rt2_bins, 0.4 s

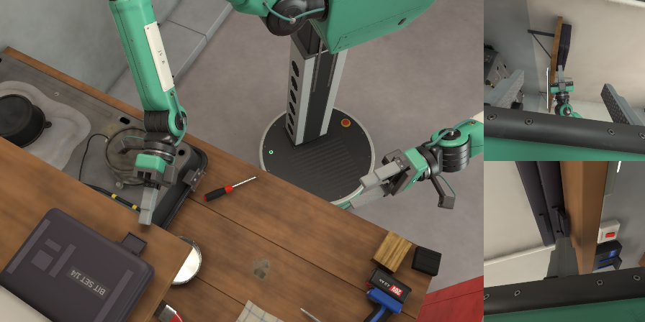R 425 -702 547, 83 -52 -21, -18 12 -98, 0. L 543 -282 546, 6 -100 0, -2 0 100, 110. Camera 732 -558 1321, -41 10 -91, 37 93 -7

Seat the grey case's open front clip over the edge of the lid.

0 133 126 127 128 128 128 255 128 128 128 128 128 128 0
